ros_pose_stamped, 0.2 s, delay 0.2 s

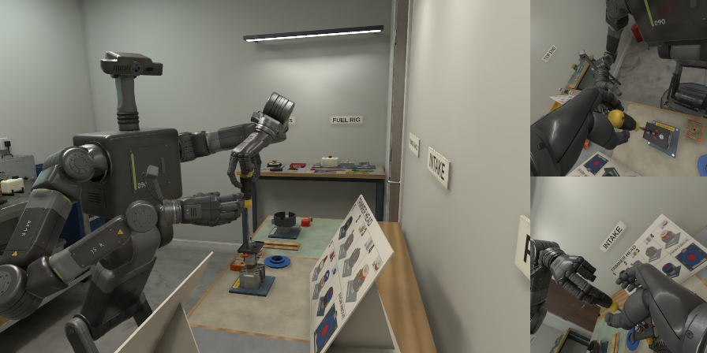R 383 -37 1179, 3 100 -2, 100 -3 1, 60, tips 15 9 124, 21 85 126, 4 84 125, -12 85 121, -28 87 109. L 395 36 1205, 0 1 -100, 49 87 1, 36, tips 15 -21 124, 24 -73 126, 7 -72 126, -10 -42 57, -22 -42 52. Base. Camera 928 -793 1420, -48 85 -20, 87 49 -3
right_pose: {position: {x: 0.3827, y: -0.0375, z: 1.1795}, orientation: {x: -0.510, y: -0.500, z: -0.503, w: 0.487}}
right_gripper: {position: 0.0604}
right_thumb: {thumb_x: 0.0150, thumb_y: 0.0089, thumb_z: 0.1242}
right_index: {index_x: 0.0210, index_y: 0.0848, index_z: 0.1257}
right_middle: {middle_x: 0.0037, middle_y: 0.0838, middle_z: 0.1251}
right_ring: {ring_x: -0.0123, ring_y: 0.0848, ring_z: 0.1215}
right_little: {little_x: -0.0279, little_y: 0.0867, little_z: 0.1090}
left_pose: {position: {x: 0.3952, y: 0.0364, z: 1.2052}, orientation: {x: -0.253, y: -0.968, z: -0.005, w: 0.001}}
left_gripper: {position: 0.0363}
left_thumb: {thumb_x: 0.0150, thumb_y: -0.0210, thumb_z: 0.1242}
left_index: {index_x: 0.0239, index_y: -0.0726, index_z: 0.1255}
left_middle: {middle_x: 0.0067, middle_y: -0.0720, middle_z: 0.1257}
left_ring: {ring_x: -0.0103, ring_y: -0.0424, ring_z: 0.0569}
left_little: {little_x: -0.0220, little_y: -0.0417, little_z: 0.0520}
base: {forward: 0.0000, left: 0.0000, turn_left: 0.000}

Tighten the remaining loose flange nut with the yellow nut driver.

right_pose: {position: {x: 0.3823, y: -0.0361, z: 1.1797}, orientation: {x: -0.509, y: -0.500, z: -0.504, w: 0.487}}
right_gripper: {position: 0.0608}
right_thumb: {thumb_x: 0.0150, thumb_y: 0.0088, thumb_z: 0.1242}
right_index: {index_x: 0.0210, index_y: 0.0849, index_z: 0.1257}
right_middle: {middle_x: 0.0038, middle_y: 0.0846, middle_z: 0.1250}
right_ring: {ring_x: -0.0123, ring_y: 0.0850, ring_z: 0.1215}
right_little: {little_x: -0.0283, little_y: 0.0867, little_z: 0.1090}
left_pose: {position: {x: 0.3946, y: 0.0378, z: 1.2060}, orientation: {x: 0.198, y: -0.980, z: -0.001, w: 0.002}}
left_gripper: {position: 0.0387}
left_thumb: {thumb_x: 0.0150, thumb_y: -0.0200, thumb_z: 0.1242}
left_index: {index_x: 0.0238, index_y: -0.0742, index_z: 0.1255}
left_middle: {middle_x: 0.0066, middle_y: -0.0737, middle_z: 0.1258}
left_ring: {ring_x: -0.0103, ring_y: -0.0391, ring_z: 0.0642}
left_little: {little_x: -0.0211, little_y: -0.0395, little_z: 0.0577}
